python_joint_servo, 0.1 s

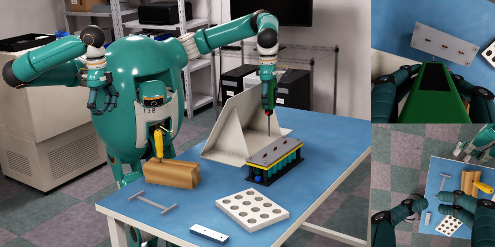R joints 89 87 -48 107 -71 109 105, 403 -332 332, 0 0 -100, -51 86 0, 14, tips 0 -16 129, 12 15 131, -12 15 131. L joints 108 69 -87 91 -73 87 -15, 505 251 242, -1 0 -100, 52 -85 0, 36, tips 0 27 145, 12 -26 147, -12 -26 146. Torso joints 473. Base. Camera 1697 -846 793, -79 49 -35, 55 83 -8
right.servo_j([1.549, 1.515, -0.846, 1.859, -1.240, 1.899, 1.834])
right.gripper.move(0.014)
right.move_thumb(0.000, -0.016, 0.129)
right.move_index(0.012, 0.015, 0.131)
right.move_middle(-0.012, 0.015, 0.131)
left.servo_j([1.882, 1.197, -1.525, 1.592, -1.266, 1.517, -0.254])
left.gripper.move(0.036)
left.move_thumb(0.000, 0.027, 0.145)
left.move_index(0.012, -0.026, 0.147)
left.move_middle(-0.012, -0.026, 0.146)
torso.move(0.473)
base.move(0.000, 0.000, 0.000)

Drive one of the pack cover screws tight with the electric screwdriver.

right.servo_j([1.544, 1.511, -0.850, 1.857, -1.243, 1.897, 1.832])
right.move_thumb(0.000, -0.016, 0.130)
right.move_index(0.012, 0.014, 0.131)
left.servo_j([1.859, 1.294, -1.537, 1.587, -1.270, 1.524, -0.360])
left.gripper.move(0.021)
left.move_thumb(0.000, 0.003, 0.136)
left.move_index(0.012, -0.007, 0.141)
left.move_middle(-0.012, -0.007, 0.141)
torso.move(0.475)
